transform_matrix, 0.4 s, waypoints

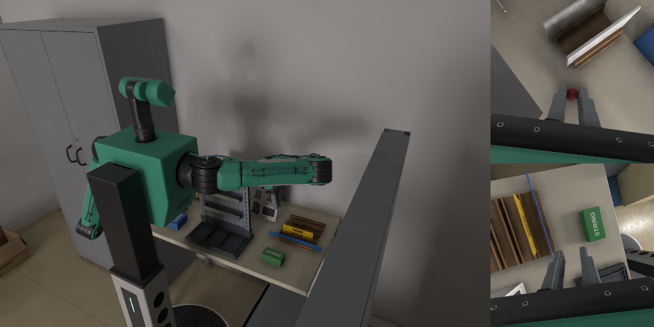R 457 -345 229, -27 -30 -91, -96 11 25, 22. L 382 366 23, 33 -34 -88, -71 -70 0, 17. Base. Camera -706 -856 1149, 76 44 -48, 49 -87 -4
right matrix: -0.023 -0.961 -0.274 0.457 -0.949 0.108 -0.296 -0.345 0.314 0.253 -0.915 0.229; gripper: 0.022
left matrix: 0.622 -0.711 0.328 0.382 -0.625 -0.703 -0.338 0.366 0.471 0.005 -0.882 0.023; gripper: 0.017
base: 0.000 0.000 0.000

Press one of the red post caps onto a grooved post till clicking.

right matrix: -0.023 -0.961 -0.274 0.457 -0.949 0.108 -0.297 -0.345 0.315 0.253 -0.915 0.229
left matrix: 0.622 -0.711 0.329 0.382 -0.625 -0.703 -0.338 0.366 0.472 0.004 -0.882 0.044; gripper: 0.000
